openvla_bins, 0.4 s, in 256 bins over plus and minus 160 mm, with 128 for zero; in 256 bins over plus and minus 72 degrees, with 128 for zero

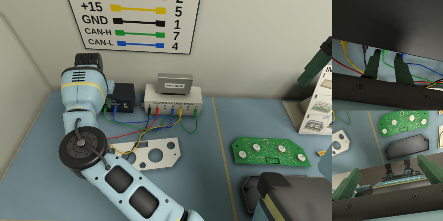R 334 -59 350, -5 61 79, 100 5 3, 110. L -257 -26 735, -5 60 80, 100 5 3, 28. Base. Camera 662, 5 -61 -79

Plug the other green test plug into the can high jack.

128 128 128 128 128 128 255 177 133 71 128 128 128 64 128 128 128
